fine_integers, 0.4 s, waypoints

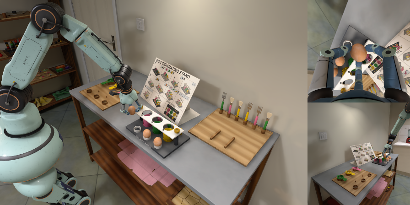R 431 -231 964, 23 15 -96, 97 0 24, 39, tips 0 -28 147, 24 13 146, -23 13 146. Base. Camera -95 -953 1596, 58 60 -55, 71 -70 -2
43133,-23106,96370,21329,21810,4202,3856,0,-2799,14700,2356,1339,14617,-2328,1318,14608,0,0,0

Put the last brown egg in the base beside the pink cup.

42895,-26263,91208,21828,21199,4163,2374,0,-2199,14500,1855,940,14417,-1828,1018,14409,-7,18,0
